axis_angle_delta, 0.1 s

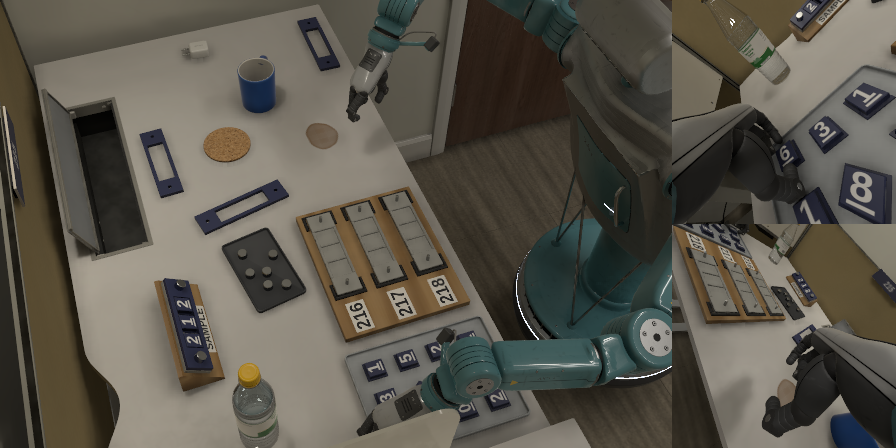R 597 -260 92, 0 0 -100, 87 50 0, 35, tips 15 12 111, 15 82 112, 6 44 74. L 788 372 5, 1 0 -100, -100 1 -1, 21, tips 17 -21 107, 17 -72 107, 6 -44 74. Base. Camera 1051 833 1228, -21 -58 -79, -94 33 0

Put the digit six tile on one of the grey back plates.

right position: 0.0 0.0 0.0; thumb: 0.0 0.0 0.0; index: 0.0 0.0 0.0; middle: 0.0 0.0 0.0
left position: 0.0 0.0 -0.1; rotation: 0.15 0.99 -0.06 0.2; gripper: 1.6; thumb: 0.1 -0.5 0.0; index: 0.1 0.4 0.1; middle: 0.0 0.0 0.0
